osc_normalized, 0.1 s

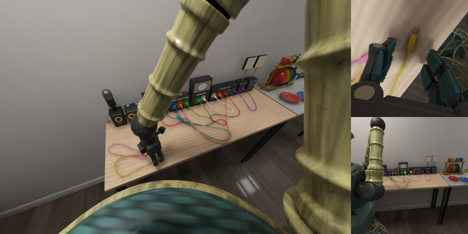R 378 124 891, 2 -2 -100, -76 -66 0, 56. Base. Head 5 46. Camera 131 6 1415, 70 6 -72, 8 -100 0

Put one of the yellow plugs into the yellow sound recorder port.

[0.000, 0.005, -0.008, 0.000, 0.000, 0.000, 0.70, 0.000, 0.000, 0.000, 0.000, 0.000]
